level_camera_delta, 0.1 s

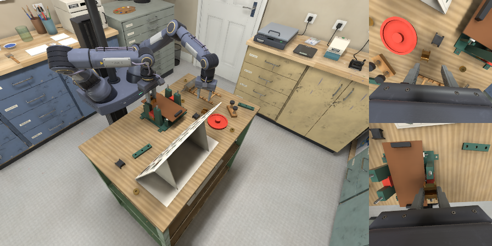R -148 603 710, 0 100 0, -60 0 -80, 29. L 135 661 802, -1 100 1, -95 -1 31, 52. Base. Camera 777, 3 74 67, 100 -4 0

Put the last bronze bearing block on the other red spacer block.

R500517501500504500490 L517532496500518499500 B500500500
